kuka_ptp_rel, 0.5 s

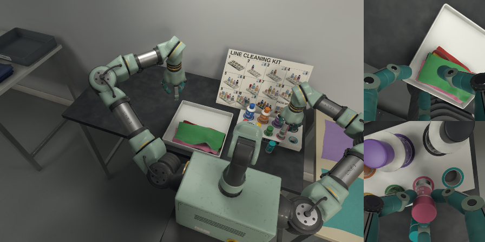R joints 104 37 -96 100 -119 112 -18, 515 -191 93, 6 -4 -100, -73 -69 -1, 24, tips 0 -21 145, 17 9 146, -18 9 146. L joints 143 54 -123 106 -101 114 -24, 431 331 226, 7 3 -100, 86 -51 4, 42, tips 0 29 147, 25 -14 146, -25 -14 147. Torso joints 241. Base. Camera -291 33 946, 61 22 -76, 35 -94 0

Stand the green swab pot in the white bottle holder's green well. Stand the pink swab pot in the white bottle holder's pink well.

R: PTP_REL {A1 -0.27, A2 0.02, A3 -0.04, A4 0.01, A5 -0.13, A6 -0.23, A7 0.11}
R: GRIP(9.0)
L: PTP_REL {A1 -0.03, A2 -0.13, A3 0.13, A4 0.04, A5 0.08, A6 0.01, A7 0.17}
